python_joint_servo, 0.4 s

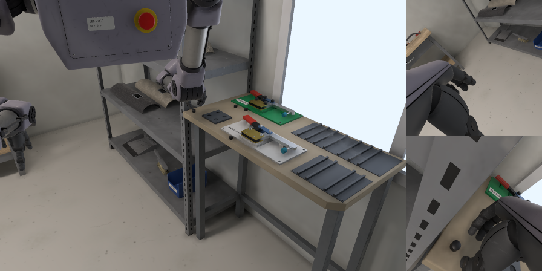R joints 19 0 64 -37 -75 82, 526 -371 37, 0 0 -100, 26 -97 0, 35, tips 15 21 124, 23 72 125, 5 72 125, -11 40 67, -27 38 59. L joints -59 14 139 -2 -44 16, 180 300 116, 0 0 -100, -100 0 0, 96, tips 15 12 123, 26 -105 124, 5 -106 125, -16 -106 122, -40 -102 103. Torso joints 629. Base. Camera -749 80 628, 81 -31 -49, -36 -93 0
right.servo_j([0.323, 0.002, 1.114, -0.641, -1.310, 1.438])
right.gripper.move(0.035)
right.move_thumb(0.015, 0.021, 0.124)
right.move_index(0.023, 0.072, 0.125)
right.move_middle(0.005, 0.072, 0.125)
right.move_ring(-0.011, 0.040, 0.067)
right.move_little(-0.027, 0.038, 0.059)
left.servo_j([-1.034, 0.245, 2.434, -0.040, -0.760, 0.273])
left.gripper.move(0.096)
left.move_thumb(0.015, 0.012, 0.123)
left.move_index(0.026, -0.105, 0.124)
left.move_middle(0.005, -0.106, 0.125)
left.move_ring(-0.016, -0.106, 0.122)
left.move_little(-0.040, -0.102, 0.103)
torso.move(0.629)
base.move(0.000, 0.000, 0.000)

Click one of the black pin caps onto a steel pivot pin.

right.servo_j([0.391, 0.002, 0.907, -0.670, -1.198, 1.529])
right.gripper.move(0.036)
right.move_index(0.023, 0.071, 0.125)
